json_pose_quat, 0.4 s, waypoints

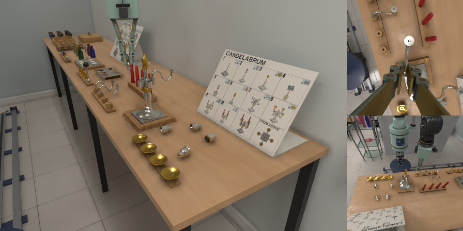R 774 105 241, -1 -1 -100, 93 -36 -1, 9. Base. Camera 412 -921 507, 44 78 -45, 87 -50 -2
{"arm": {"position": [0.774, 0.105, 0.241], "rotation": [0.001, -0.824, -0.566, 0.008], "gripper": 0.009}, "base": [0.000, 0.000, 0.000]}

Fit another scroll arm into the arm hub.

{"arm": {"position": [0.799, 0.040, 0.249], "rotation": [-0.002, -0.714, -0.700, 0.002], "gripper": 0.000}}
